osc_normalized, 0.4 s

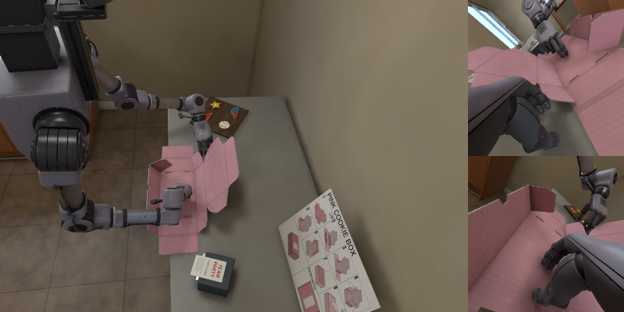R 328 -34 18, 9 -1 -100, 27 96 1, 42, tips 15 18 124, 23 75 125, 5 75 126, -11 40 66, -27 38 60. L 471 217 47, 13 -16 -98, 2 99 -16, 42, tips 15 -18 124, 23 -75 125, 5 -75 125, -11 -40 66, -27 -38 59. Base. Camera 266 -819 1252, 22 61 -76, 97 -24 8

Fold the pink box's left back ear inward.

[0.000, 0.000, 0.000, 0.000, 0.000, 0.000, 0.16, 0.000, 0.000, 0.000, 0.000, 0.000, 0.000, 0.000, 0.000, 0.000, 0.000, 0.000, 0.000, 0.000, 0.000, 0.000, -0.295, -0.145, 0.095, 0.058, -0.385, 0.051, 0.13, 0.000, 0.000, 0.000, 0.000, 0.000, 0.000, 0.000, 0.000, 0.000, 0.000, 0.000, 0.000, 0.000, 0.000, 0.000, 0.000, 0.000, 0.000]
